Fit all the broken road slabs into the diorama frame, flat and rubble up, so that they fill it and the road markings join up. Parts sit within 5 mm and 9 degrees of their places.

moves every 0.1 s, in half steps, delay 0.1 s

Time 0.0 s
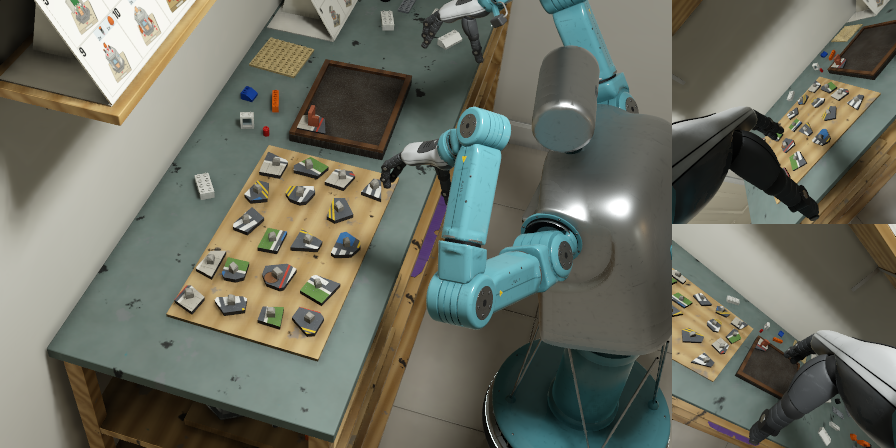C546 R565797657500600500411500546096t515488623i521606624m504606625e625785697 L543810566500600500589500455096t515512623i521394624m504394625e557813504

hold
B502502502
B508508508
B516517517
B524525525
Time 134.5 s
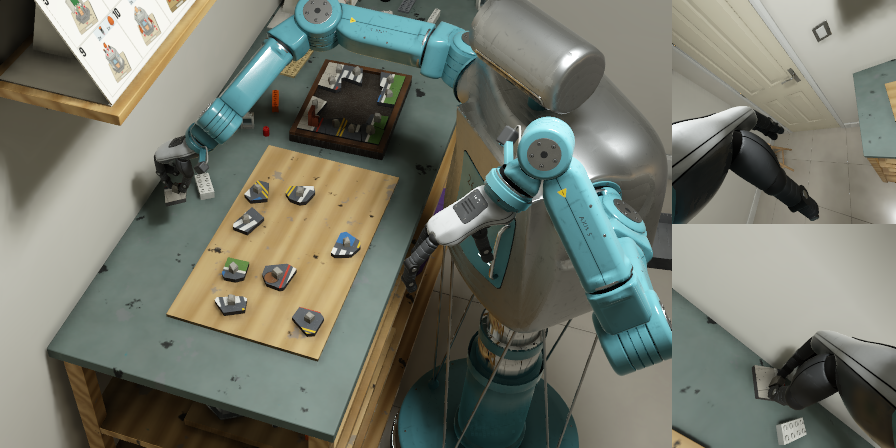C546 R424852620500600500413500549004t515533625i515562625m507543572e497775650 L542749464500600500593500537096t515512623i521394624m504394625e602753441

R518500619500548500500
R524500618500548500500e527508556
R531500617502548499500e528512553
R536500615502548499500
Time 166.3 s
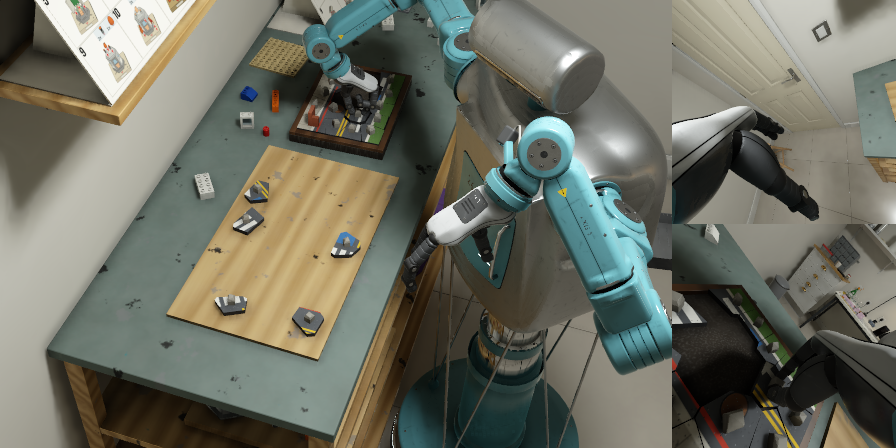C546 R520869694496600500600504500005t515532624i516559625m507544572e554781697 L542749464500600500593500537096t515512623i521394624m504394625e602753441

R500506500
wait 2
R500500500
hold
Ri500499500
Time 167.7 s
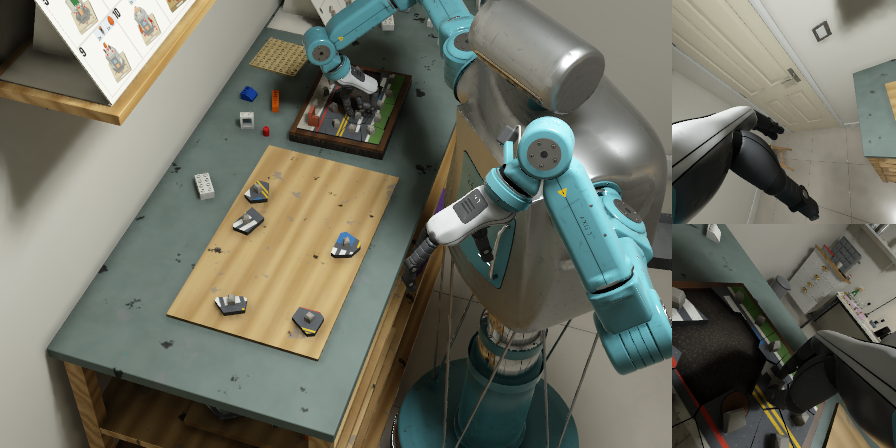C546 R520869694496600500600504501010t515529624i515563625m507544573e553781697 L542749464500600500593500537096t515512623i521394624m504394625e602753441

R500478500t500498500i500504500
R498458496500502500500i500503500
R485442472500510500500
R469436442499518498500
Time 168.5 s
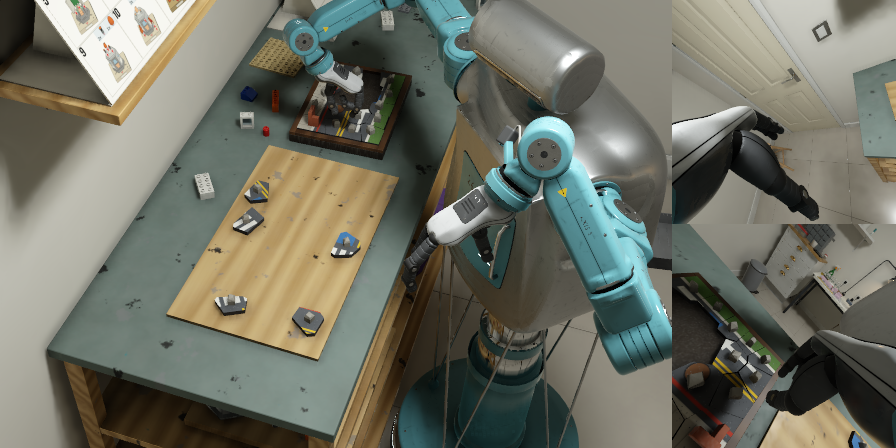C546 R507855671497600501597504475013t515527624i515567625m507544574e544781695 L542749464500600500593500537096t515512623i521394624m504394625e602753441

R442500386499536498500
R441502384497538499500
R443502383498538501500
R443500385498536501500e430500458
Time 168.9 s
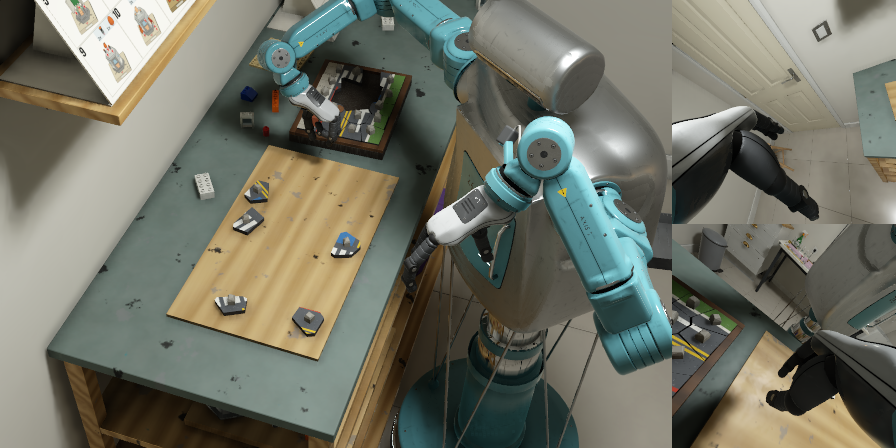C546 R493855643498600502585503447013t515527624i515567625m507544574e529783688 L542749464500600500593500537096t515512623i521394624m504394625e602753441

R443500385497536499500
R443500383498536501500
R446502381498536501500
R447502383498536501500
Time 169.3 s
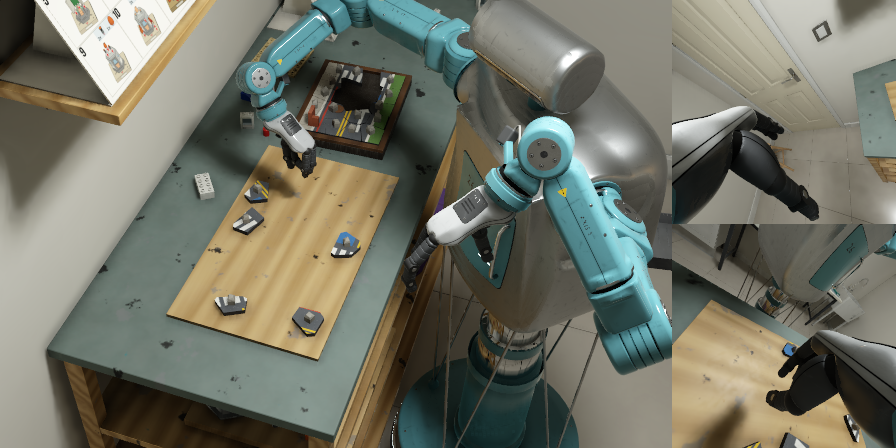C546 R483855622499600502571502429013t515527624i515567625m507544574e515783677 L542749464500600500593500537096t515512623i521394624m504394625e602753441

R447502383498536501500
R447500383498536501500
R449500382498538501500
R451502381498538501500
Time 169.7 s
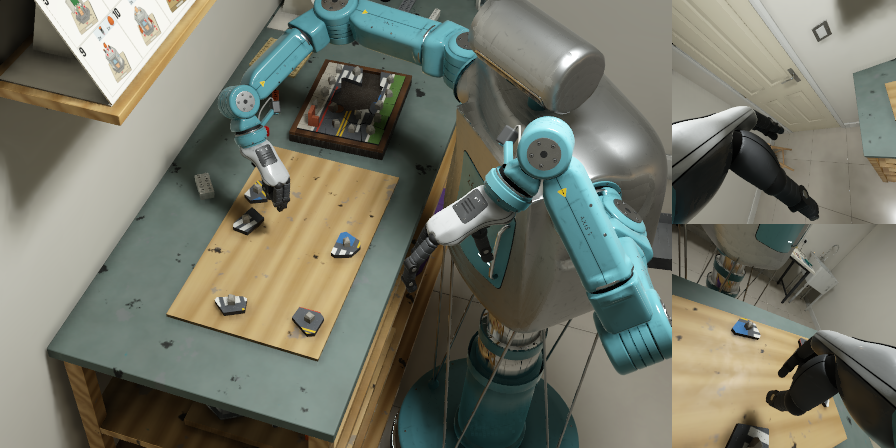C546 R472855597500600502550502413013t515527624i515567625m507544574e504785663 L542749464500600500593500537096t515512623i521394624m504394625e602753441

R451502381498536501500
R451502381496536502500
R452502380496538502500
R455508381498538501500e474498408
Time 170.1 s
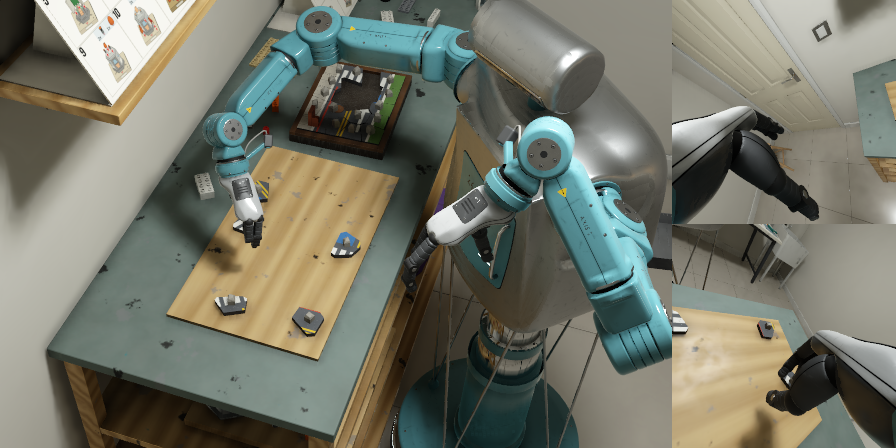C546 R461855571501600501525500403013t515527624i515567625m507544574e496786645 L542749464500600500593500537096t515512623i521394624m504394625e602753441

R463524395499534503500
R468540415499526503500
R479546448499516503500
R490540476499508503500
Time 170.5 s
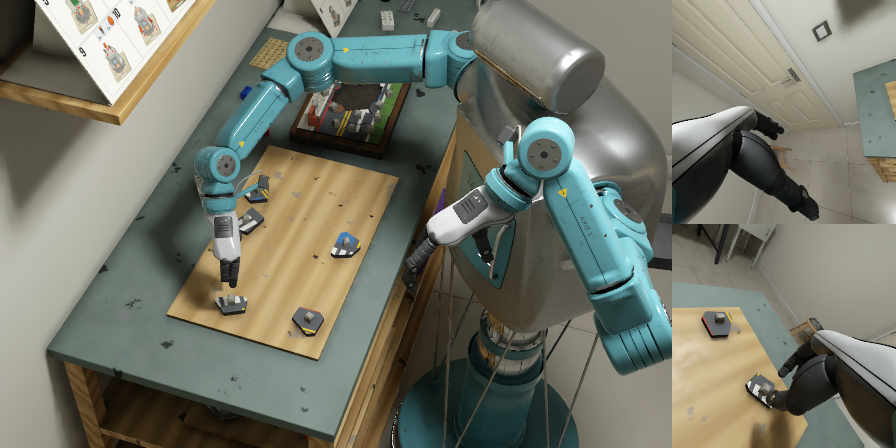C546 R455863553501600500505500400013t515527624i515567625m507544574e493789628 L542749464500600500593500537096t515512623i521394624m504394625e602753441

R496526493499504503500
hold
hold
hold
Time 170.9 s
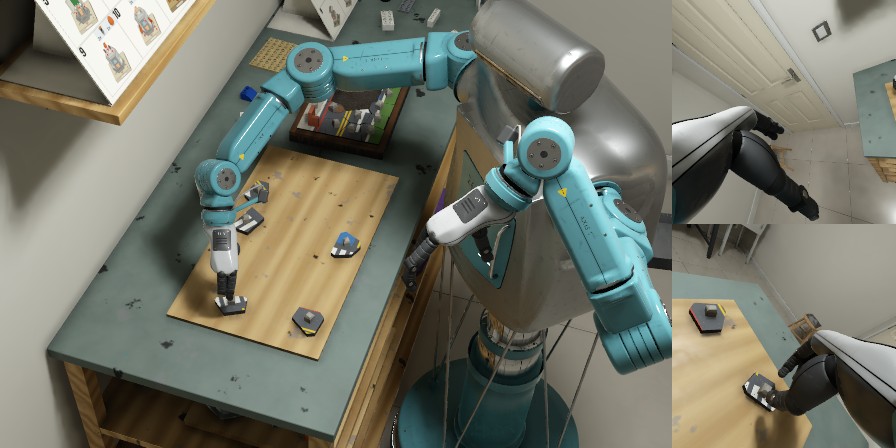C546 R454865552500600500504500400013t515527624i515567625m507544574e493791627 L542749464500600500593500537096t515512623i521394624m504394625e602753441

hold
R498516501
R498530501
R500532500t500502500i500499500m499500499
R500526500i500498500m499500500
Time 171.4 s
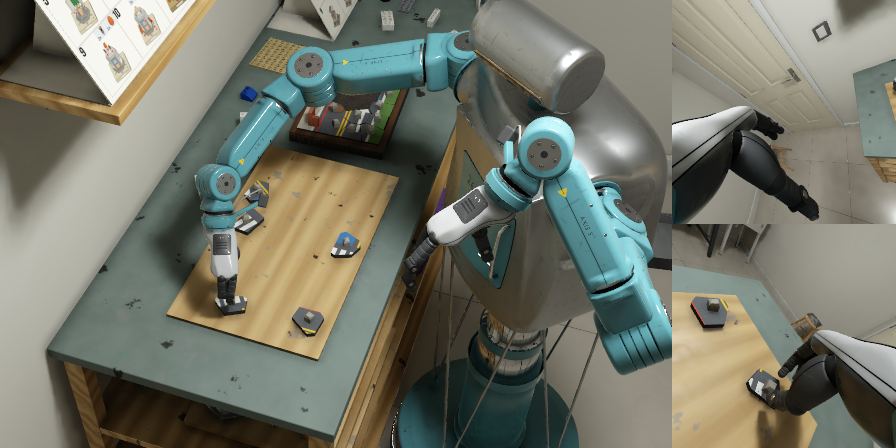C546 R454869553500600500504500400013t515527624i515566625m507544574e494794626 L542749464500600500593500537096t515512623i521394624m504394625e602753441

R502520499i500499500
R500512500t500501500i500499500m500500499
Rt500504500i500496500m500500501
hold
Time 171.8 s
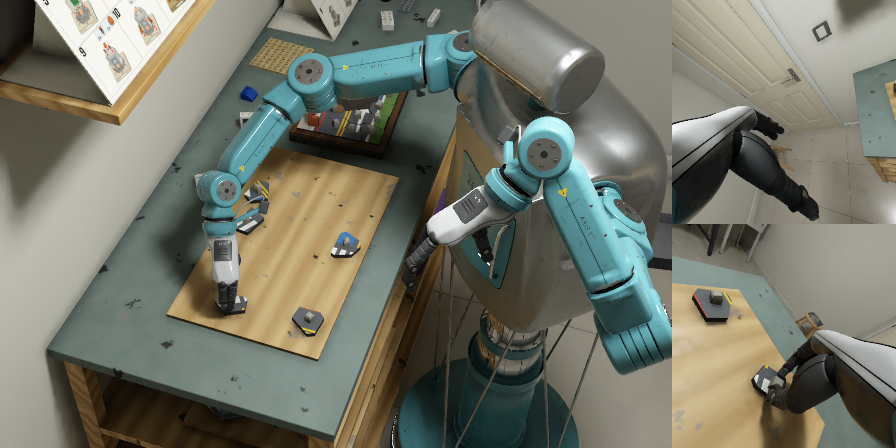C546 R454872553500600500504500400010t515529624i515564625m506544573e494796625 L542749464500600500593500537096t515512623i521394624m504394625e602753441

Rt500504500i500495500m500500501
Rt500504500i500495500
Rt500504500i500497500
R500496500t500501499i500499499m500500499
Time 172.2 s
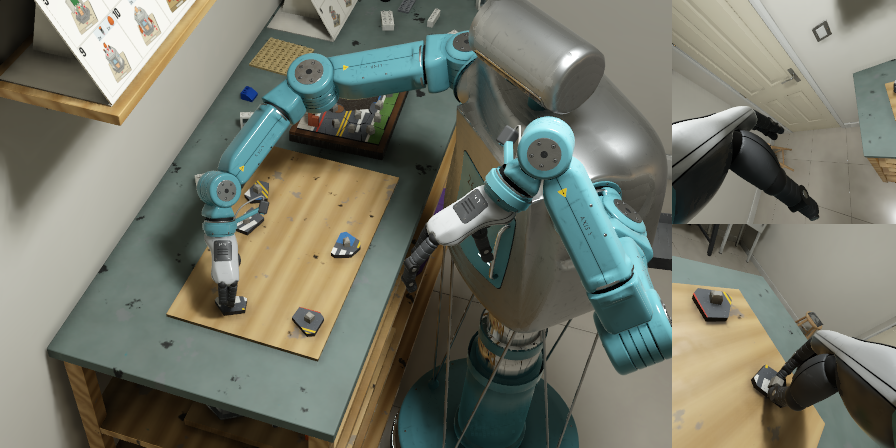C546 R454872553500600500504500400004t515533625i515561626m506544574e494796625 L542749464500600500593500537096t515512623i521394624m504394625e602753441

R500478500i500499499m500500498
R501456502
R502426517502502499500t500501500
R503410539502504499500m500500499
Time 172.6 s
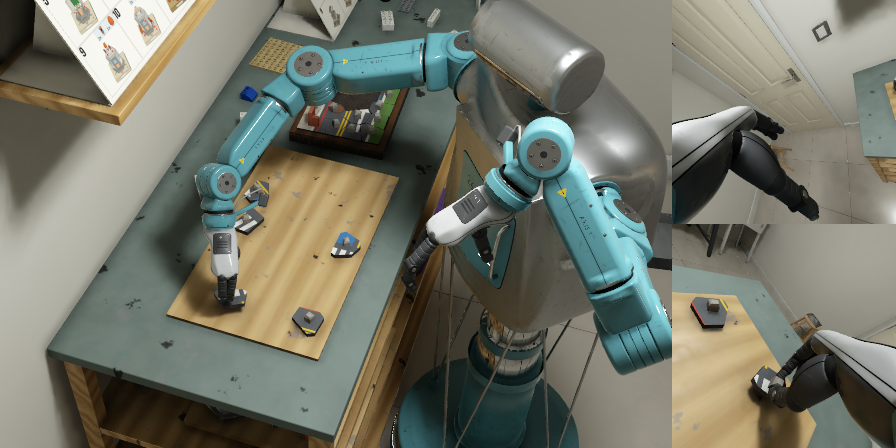C546 R454860555500600501503501400005t515532624i516560625m506544573e493790629 L542749464500600500593500537096t515512623i521394624m504394625e602753441

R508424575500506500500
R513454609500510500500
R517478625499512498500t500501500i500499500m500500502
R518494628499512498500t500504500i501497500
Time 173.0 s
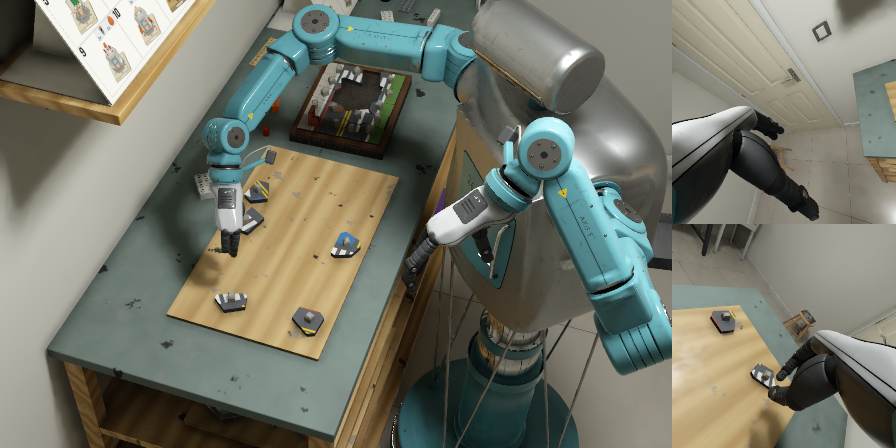C546 R457852575499600500496500400003t515533624i516559625m506544573e498781651 L542749464500600500593500537096t515512623i521394624m504394625e602753441

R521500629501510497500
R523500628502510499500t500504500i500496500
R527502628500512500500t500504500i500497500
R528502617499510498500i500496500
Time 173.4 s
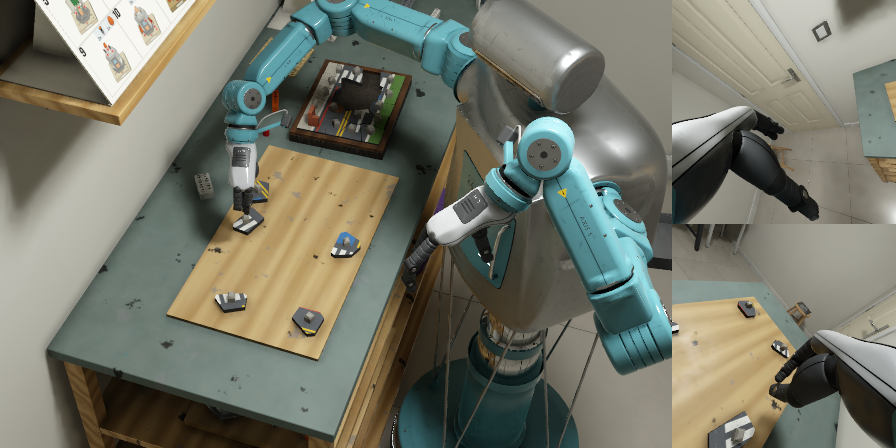C546 R462852602499600500488500401000t516538624i516555625m506544574e511780673 L542749464500600500593500537096t515512623i521394624m504394625e602753441

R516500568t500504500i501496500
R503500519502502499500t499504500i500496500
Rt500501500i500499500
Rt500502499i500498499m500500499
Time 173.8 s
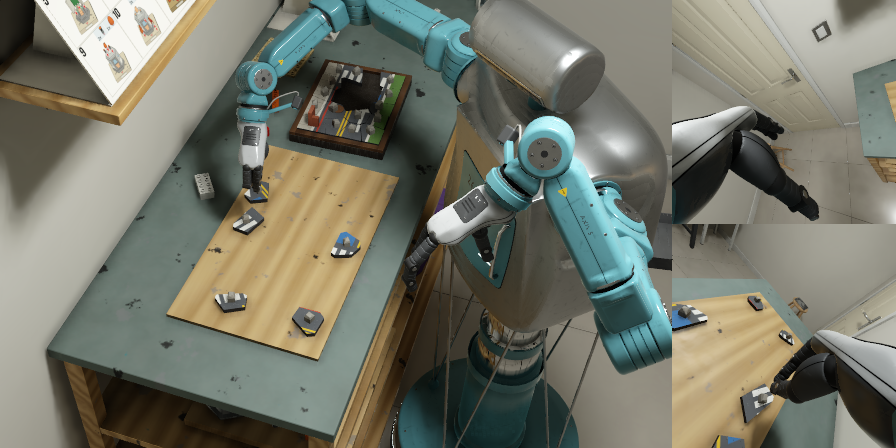C546 R464852611500600500485500401000t515540625i516553626m506544574e517781678 L542749464500600500593500537096t515512623i521394624m504394625e602753441

Ri500497499m500500498
R499500498
R495504482500498500500t500499500i500501500
R490510460500496500500t500492500i499508500m500500501
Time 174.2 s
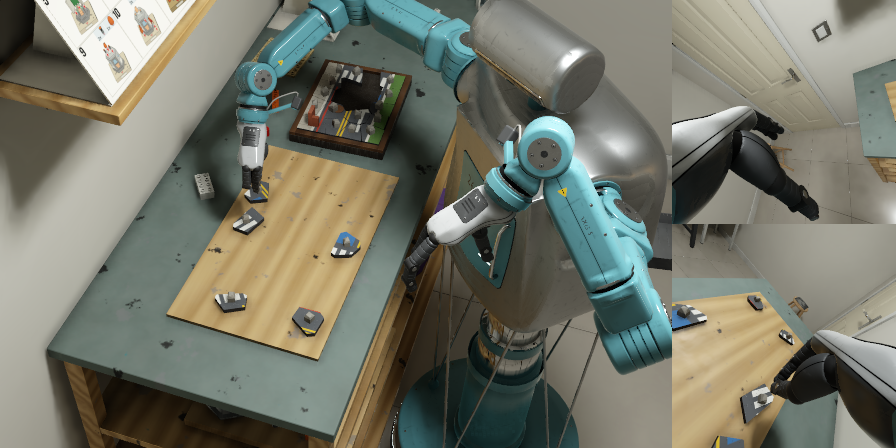C546 R464852609500600500486500401000t515540624i516553626m506544572e515781677 L542749464500600500593500537096t515512623i521394624m504394625e602753441

R484518432500494500500t500488500i498515500m500500502
R479524405500490500500t500488500i499512500
R477526388500488500500
R477526381500488500500t500497500
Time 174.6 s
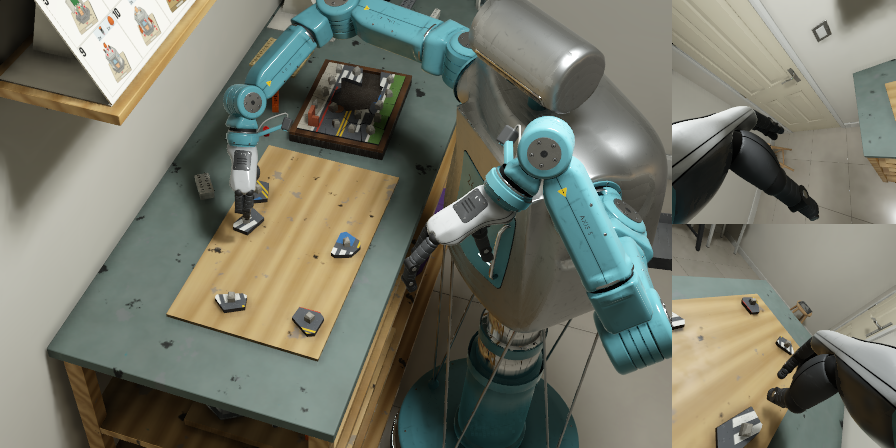C546 R459857587500600500494500400013t515527624i515566625m506544574e504783663 L542749464500600500593500537096t515512623i521394624m504394625e602753441

R479524380498488501500i500501500
R482520381498488501500
R486516388499490503500
R488514400501492502500
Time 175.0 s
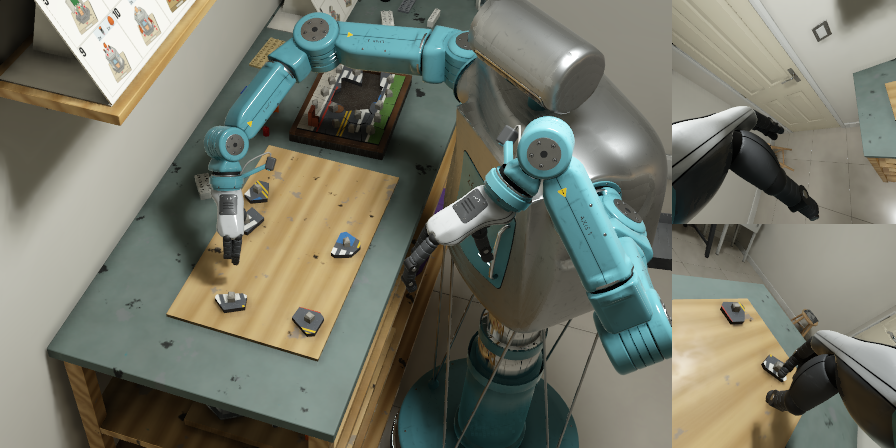C546 R456861565500600500501500400013t515527624i515566625m506544574e495788640 L542749464500600500593500537096t515512623i521394624m504394625e602753441

R492516430500494500500
R496522459498496501500
R497516481
hold
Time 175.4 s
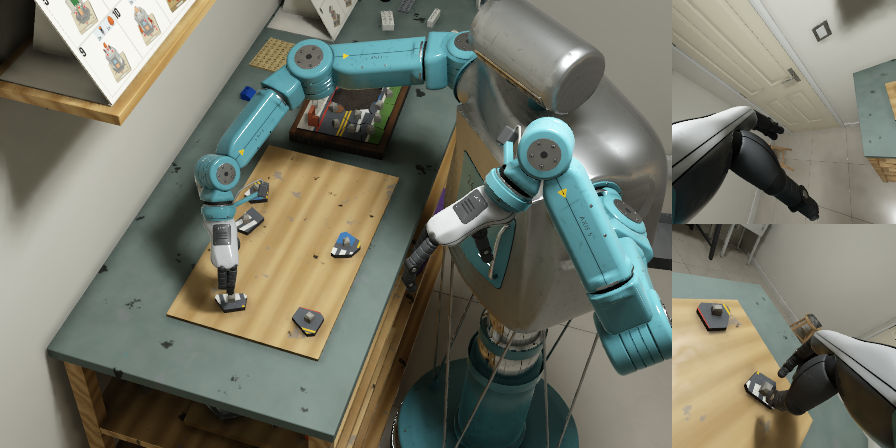C546 R454865555500600500505500400013t515527624i515566625m506544574e493792629 L542749464500600500593500537096t515512623i521394624m504394625e602753441

hold
hold
R500514500
R500528500503498501500t500501500i500499500
R500532500
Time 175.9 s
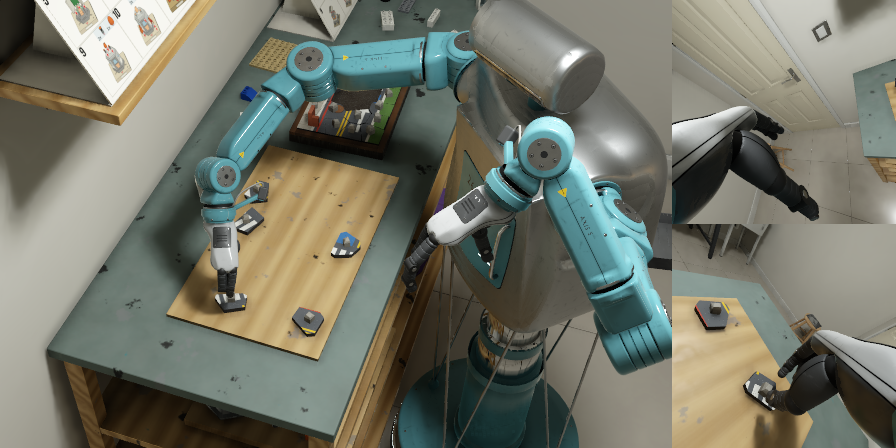C546 R454867554500600500505500400013t515527624i515566625m506544574e494794628 L542749464500600500593500537096t515512623i521394624m504394625e602753441

R500528500t500502500i500498500
R500518500m500500499
R500512500t500502500i500498500m500499500
Rt500504500i500495500
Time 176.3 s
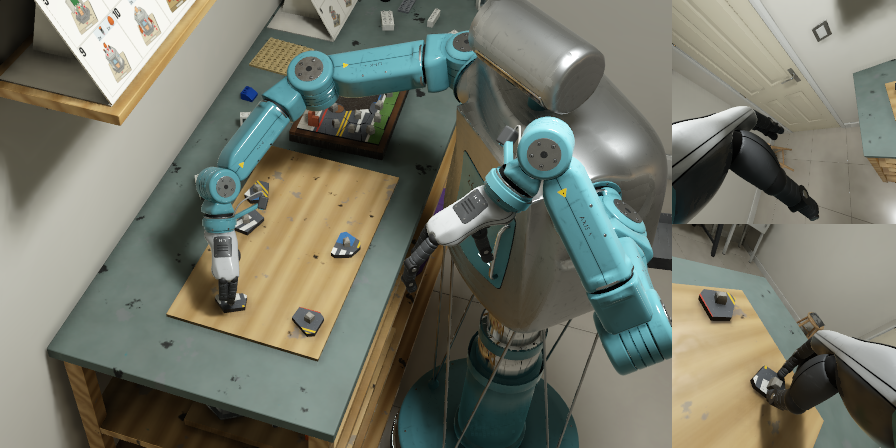C546 R454872554500600501506501400010t515529624i516564625m506544574e494796626 L542749464500600500593500537096t515512623i521394624m504394625e602753441

Rt500504500i500495500
Rt500504500i500495500
Rt500502500i500496500
R500500500t500501499i500498499m500500499
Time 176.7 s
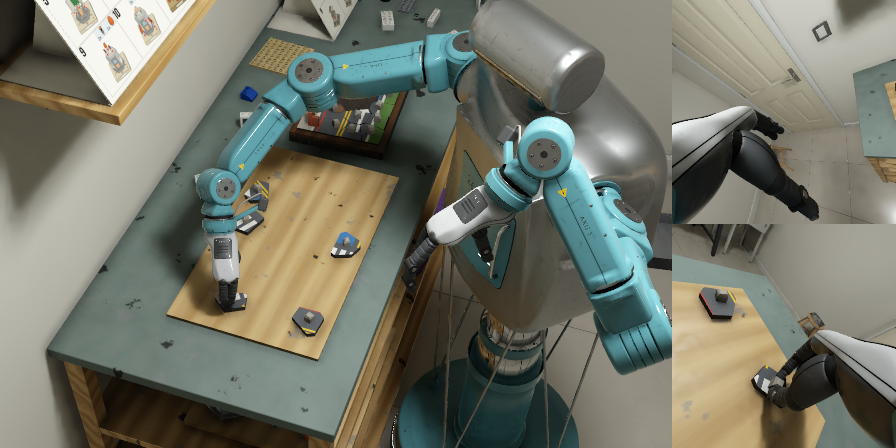C546 R454872554500600501506501400005t515532625i515560626m506543574e494796626 L542749464500600500593500537096t515512623i521394624m504394625e602753441

R500496500m500500498
R500478500
R500456504
R503428519500502500500
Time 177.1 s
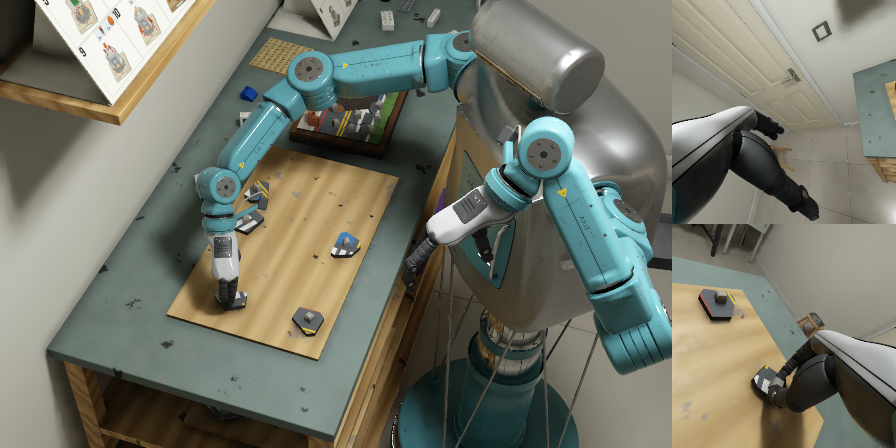C546 R454868555500600501505501400005t515531624i516560625m506543573e493793628 L542749464500600500593500537096t515512623i521394624m504394625e602753441

R505410538500504500500
R507424573499508498500
R512454607499510498500
R517480625499510498500
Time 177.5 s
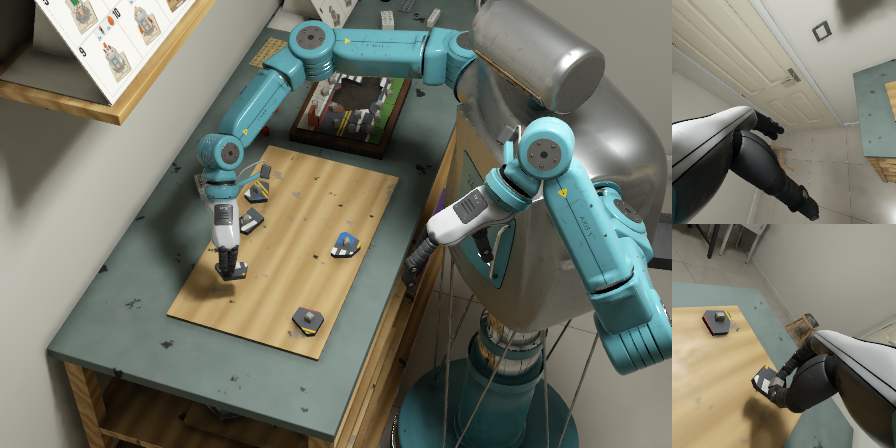C546 R456853566499600501501501400005t515531624i516560625m506543573e496783646 L542749464500600500593500537096t515512623i521394624m504394625e602753441

R520494627500512500500e547480609
R522500627502512499500
R525500627501512497500m500500499
R527502628499510498500
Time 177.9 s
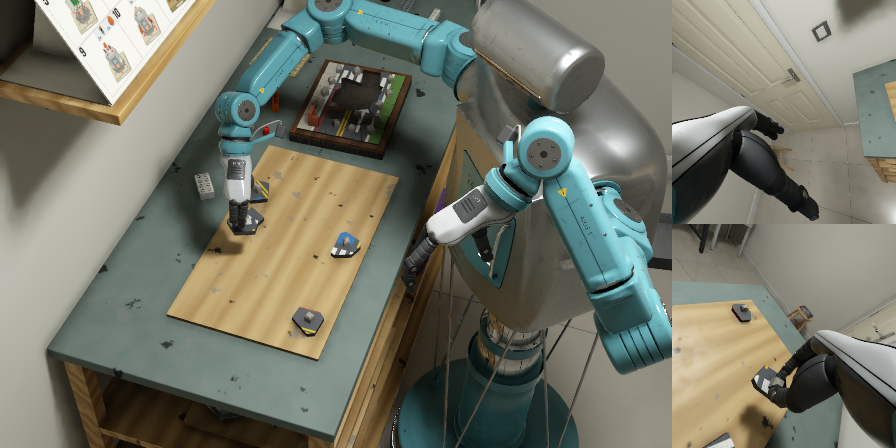C546 R460851593499600500492500400005t515531624i516560625m506543573e508780669 L542749464500600500593500537096t515512623i521394624m504394625e602753441

R529502627500510500500
R533500625502512499500
R534500624501512497500
R536500623501512497500
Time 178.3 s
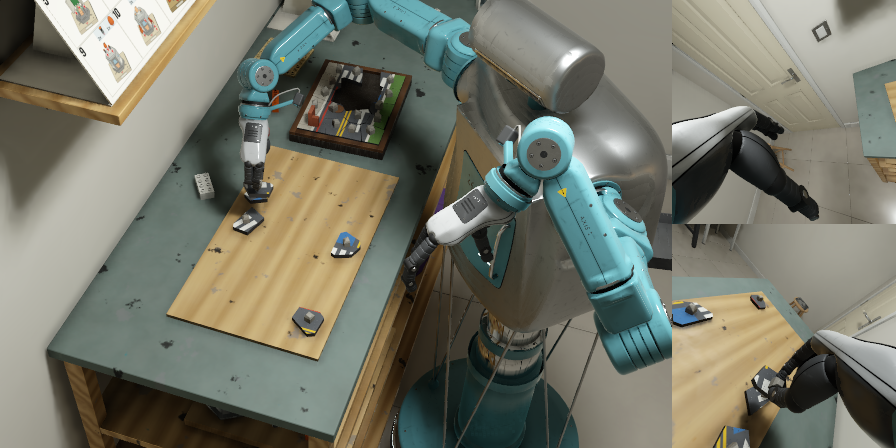C546 R467852621499600500483500401005t515531624i516560625m506543572e525781685 L542749464500600500593500537096t515512623i521394624m504394625e602753441

R538502623500510500500
R541500621500510500500
R544500621502512499500
R546500621502512499500e582510527
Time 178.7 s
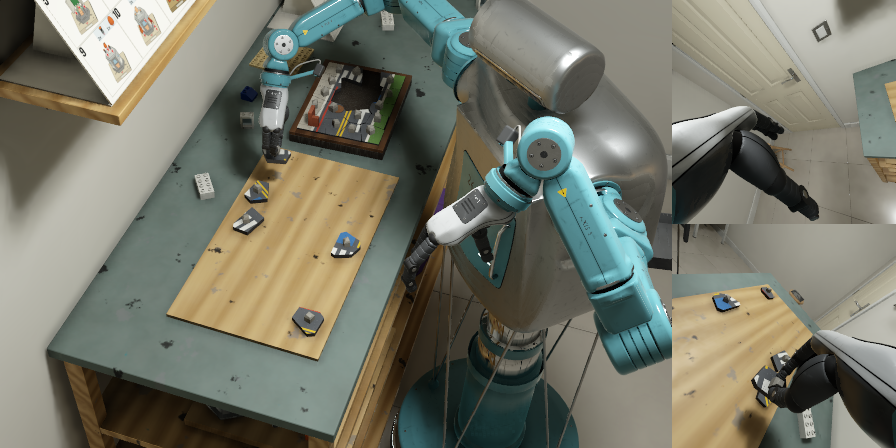C546 R476852647499600500475500403005t515531624i516560625m506543572e545782695 L542749464500600500593500537096t515512623i521394624m504394625e602753441

R548502620502512499500e579514521
R549500619499512498500e574512515
R554500619499512498500e564508509
R556502618502512499500e559506505
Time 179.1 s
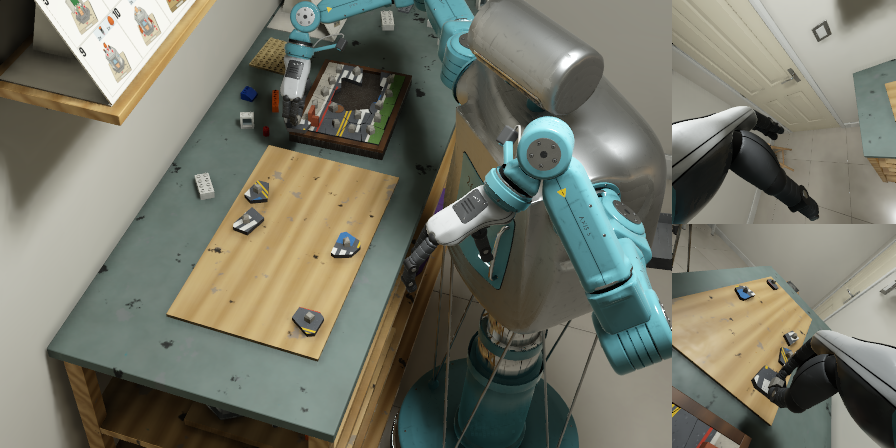C546 R487851673500600499467499406005t515531624i516560625m506543572e561785698 L542749464500600500593500537096t515512623i521394624m504394625e602753441

R557502615502512499500e551504502
R558500614502512499500e541502501
R563500614502512499500e534504500
R565500613500512500500e522504499
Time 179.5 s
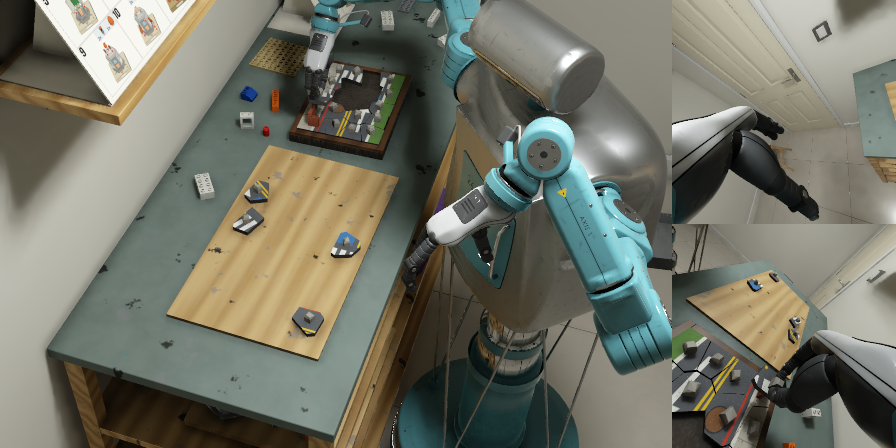C546 R501852701500600500457500410005t515531624i516560625m506543572e571786698 L542749464500600500593500537096t515512623i521394624m504394625e602753441

R564504608500510500500e513508500
R560516595502510499500
R550530577502510499500
R533538553
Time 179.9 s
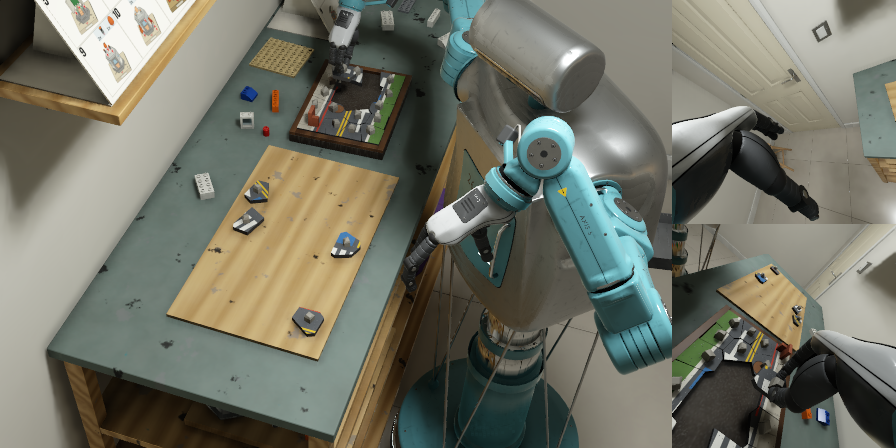C546 R515855721499600499450499413005t515531624i516559625m506543572e572788698 L542749464500600500593500537096t515512623i521394624m504394625e603753441

R514536526502502499500
R505522509
hold
hold
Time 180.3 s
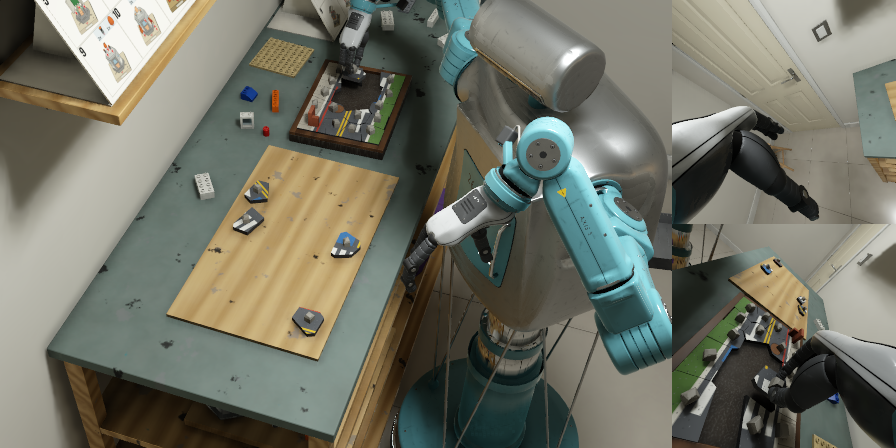C546 R517860725499600500449499414005t515531624i516559625m506543572e569791698 L542749464500600500593500537096t515512623i521394624m504394625e603753441

hold
R497518499502502499500
R499536498
R499534498503502501500
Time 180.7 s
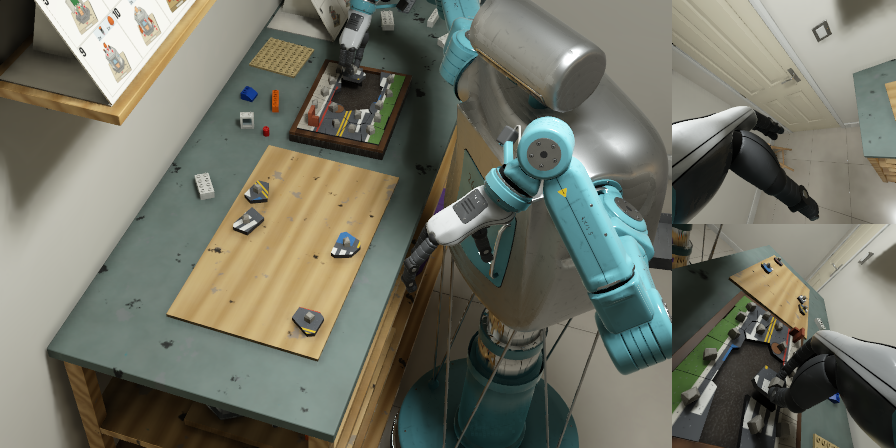C546 R517864724500600500449500414005t515531624i516559625m506543572e568792697 L542749464500600500593500537096t515512623i521394624m504394625e603753441

R500522500503500501500
R500514500
R500512500
R499510503
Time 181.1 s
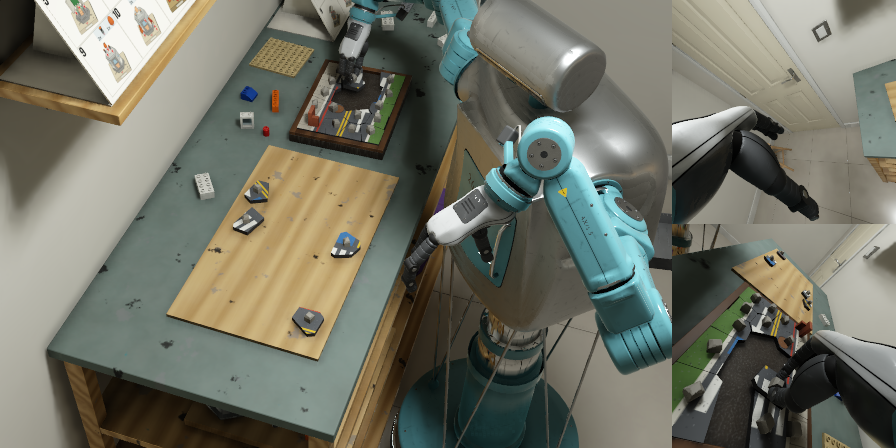C546 R516868724500600502449501414005t515531624i516559625m506543572e568794697 L542749464500600500593500537096t515512623i521394624m504394625e603753441

R497510504
R496508502
R498506501
hold
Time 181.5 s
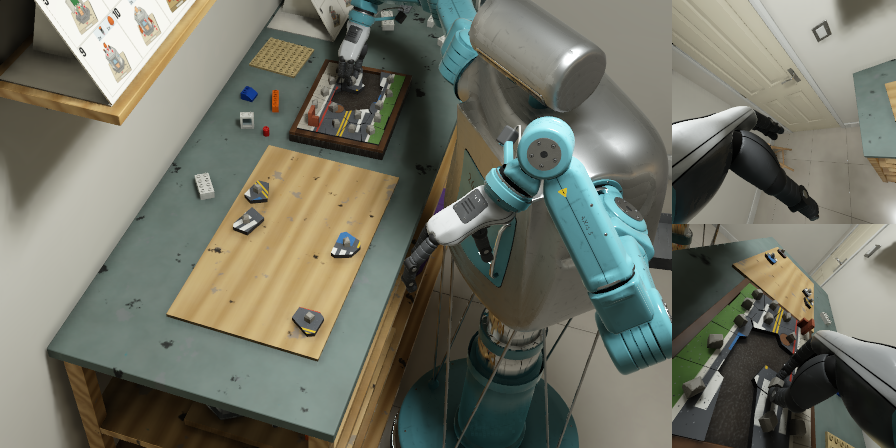C546 R516869725500600502449501414005t515531624i516559625m506543572e566795697 L542749464500600500593500537096t515512623i521394624m504394625e603753441

hold
Rt500501500
Ri500499500
Rt500499500i500501500
Rt500498500i500502500
Rt500498500i500503500
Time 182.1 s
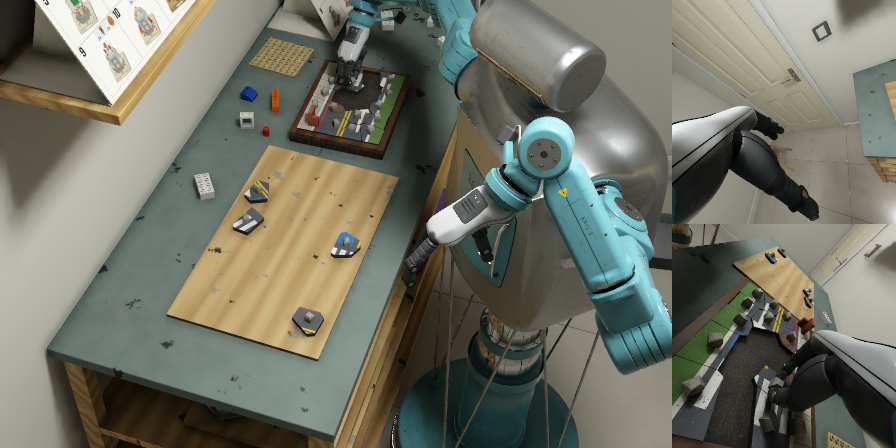C546 R516869725500600502449501414007t515530624i516560625m506543572e566795697 L542749464500600500593500537096t515512623i521394624m504394625e603753441

Rt500498500
R500496500t500498500i499504500m500500501
R500478500t500498500i499505500m500500502
R499458494e522482507
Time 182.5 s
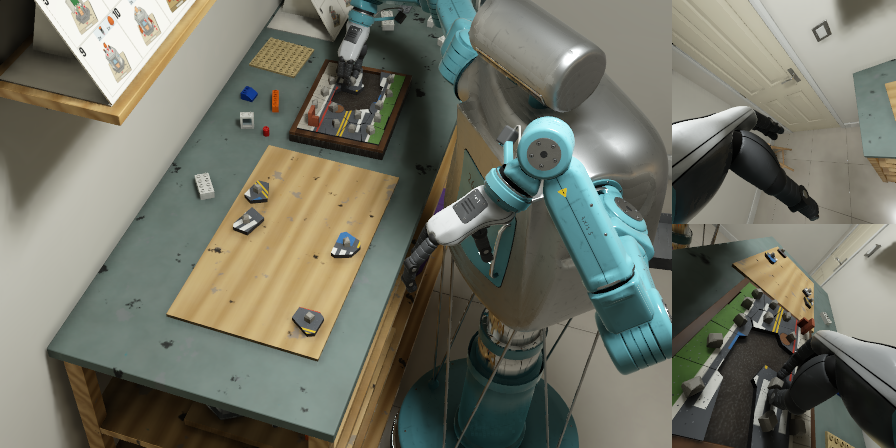C546 R516867725500600502449501414011t515528624i515564625m506543573e567794697 L542749464500600500593500537096t515512623i521394624m504394625e603753441

R488442468500492500500e534472505
R474436439500484500500i500501500
R463454409497476499500
R457480389497472499500
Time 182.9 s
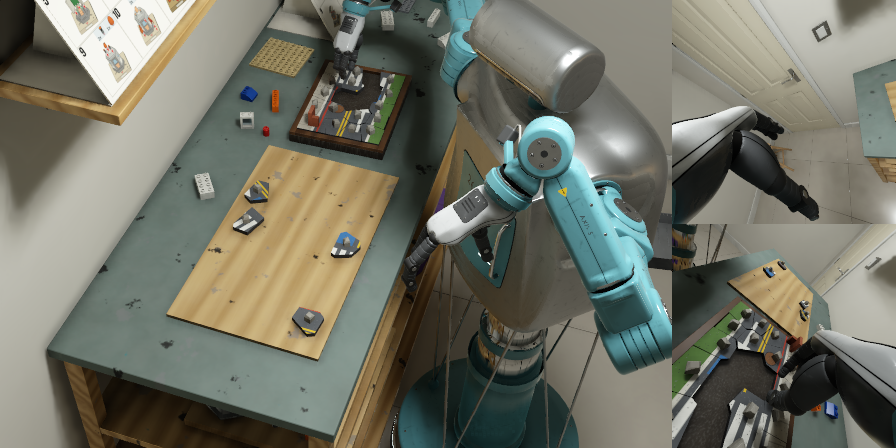C546 R511856713500600502458501409012t515527624i515566625m506543574e573787698 L542749464500600500593500537096t515512623i521394624m504394625e602753441

R454496379498470501500e488496502
R455500377498470501500e482502500
R459500377498470501500
R463500375498470501500
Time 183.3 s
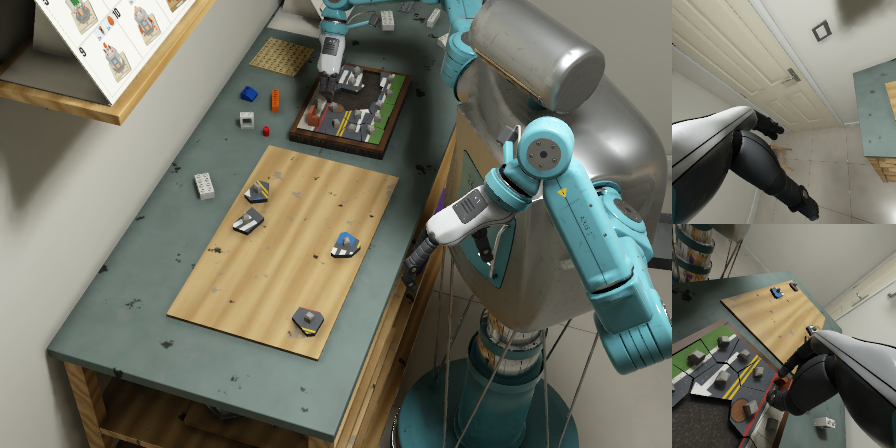C546 R501855687499600501479501402012t515527624i515566625m506543574e569786698 L542749464500600500593500537096t515512623i521394624m504394625e602753441

R467500375497470499500
R469500374497472499500e441498495
R472500375498472501500e434500492
R475500373500472500500e427496487
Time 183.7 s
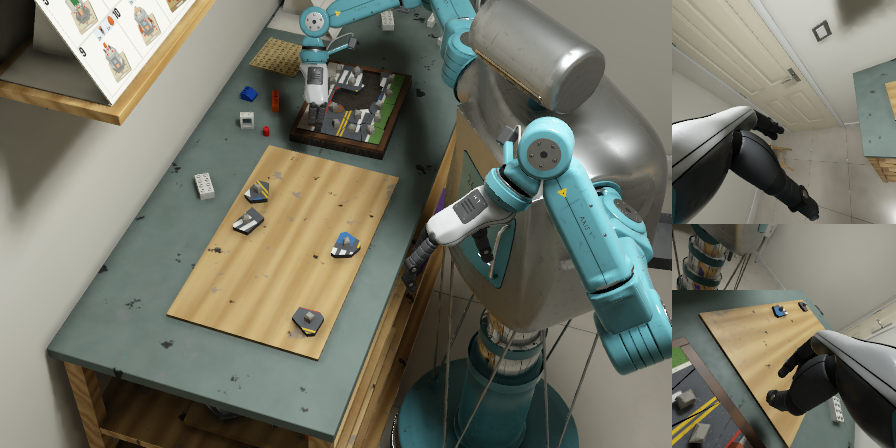C546 R495855660499600501501501400012t515527624i515566625m506543574e556785697 L542749464500600500593500537096t515512623i521394624m504394625e602753441

R480500373500472500500e415492480
R482500372498470501500e408492472
R483500373498470501500
R486500372497472499500
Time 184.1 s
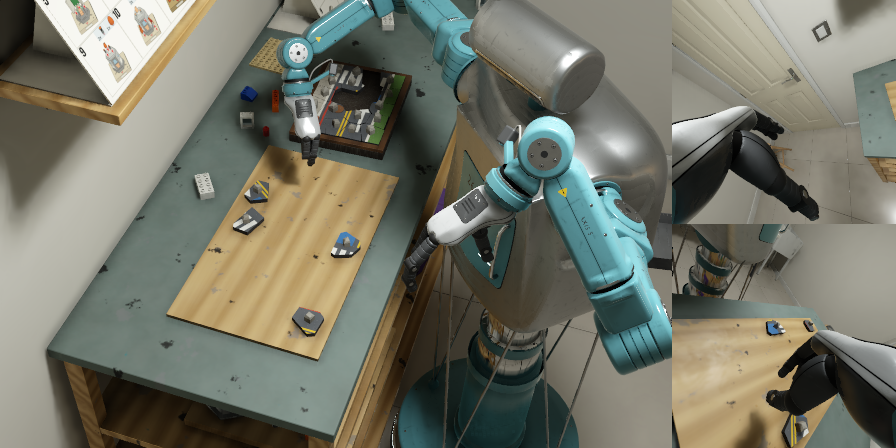C546 R490855632499600501523501403012t515527624i515566625m506543574e536783691 L542749464500600500593500537096t515512623i521394624m504394625e602753441

R491498371497472499500
R493498372498472501500
R495500371498472501500e405490419
R499500371500472500500e406490405
